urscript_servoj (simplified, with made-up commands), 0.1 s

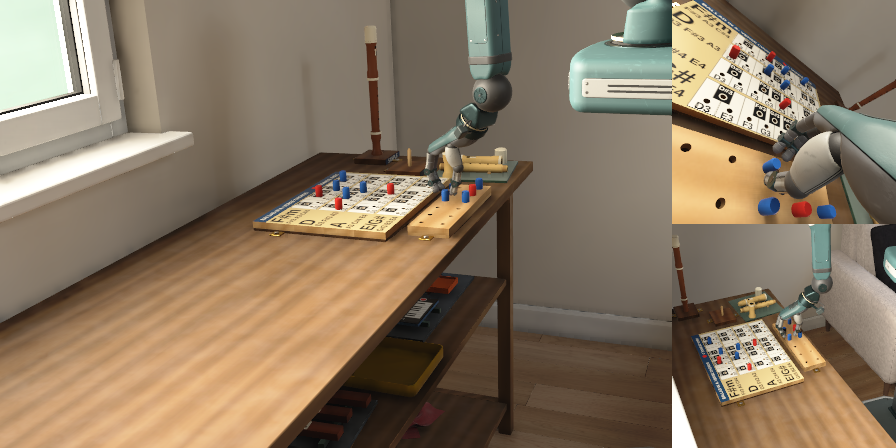R joints 19 58 125 -41 0, 478 -127 829, 0 0 -100, 95 -32 0, 25, tips 15 27 124, 24 67 125, 6 66 125. Torso joints 764. Base. Camera -202 1444 1318, 49 -81 -31, -86 -50 -7
servoj([0.3294, 1.0206, 2.1892, -0.7190, 0.0019])
rq_move(189)
set_thumb([0.015, 0.027, 0.124])
set_index([0.024, 0.067, 0.125])
set_middle([0.006, 0.066, 0.125])
set_torso([0.764])
set_base([0.000, 0.000, 0.0000])

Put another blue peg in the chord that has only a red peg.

servoj([0.3297, 1.0439, 2.1736, -0.7259, 0.0014])
rq_move(188)
set_base([0.000, 0.000, 0.0001])
